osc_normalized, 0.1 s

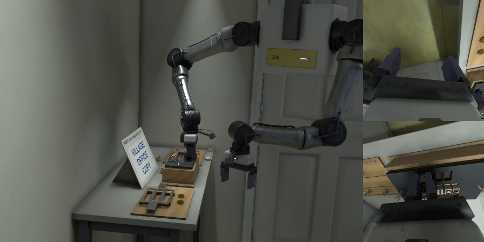R 166 -413 97, -8 0 -100, 86 51 -7, 13. L 448 -2 138, 0 0 -100, 0 -100 0, 94. Base. Camera 1644 666 612, -78 -60 -19, -62 79 3

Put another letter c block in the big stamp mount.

[-0.005, 0.000, -0.011, 0.001, -0.035, 0.005, 1.00, 0.000, 0.000, 0.000, 0.000, 0.000, 0.000, -1.00, 0.000, 0.000, 0.000]
